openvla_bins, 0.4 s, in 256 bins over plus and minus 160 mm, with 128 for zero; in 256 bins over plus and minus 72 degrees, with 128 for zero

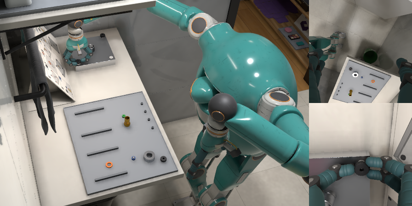R -334 -177 1920, -6 67 74, -94 21 -26, 16, tips 0 -17 129, 12 16 130, -12 17 130. L 158 169 1259, -5 67 74, -76 45 -47, 126, tips 0 75 145, 12 -74 147, -12 -74 147. Base. Camera 1350, 6 -68 -74

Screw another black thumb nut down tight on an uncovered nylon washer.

128 128 127 125 166 170 26 128 129 127 128 126 128 128 126 127 128 128 128 128 128 128 255 128 128 128 128 128 128 128 128 128 128 128 128
